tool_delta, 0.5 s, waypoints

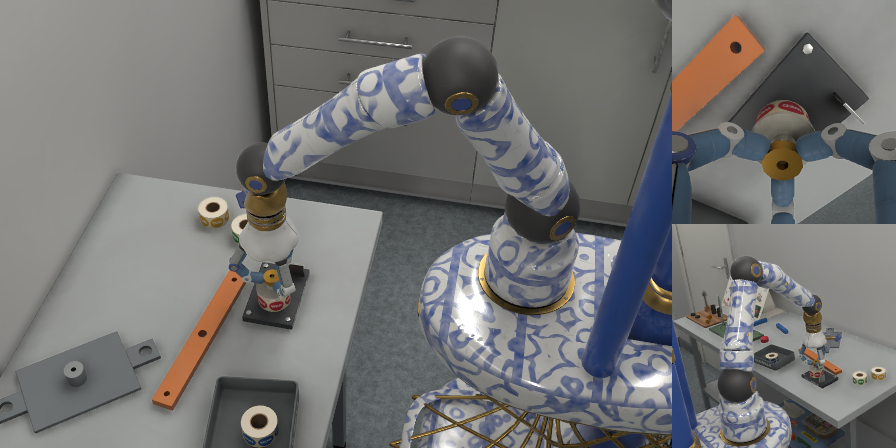R -117 1094 910, 0 100 -1, 100 0 0, 23, tips 0 -20 132, 16 9 132, -17 9 132. Base. Camera 1152, -1 73 69, 100 1 0

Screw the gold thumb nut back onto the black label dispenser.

R500500500500500472504t500497500i502501500m498501500 B500500500
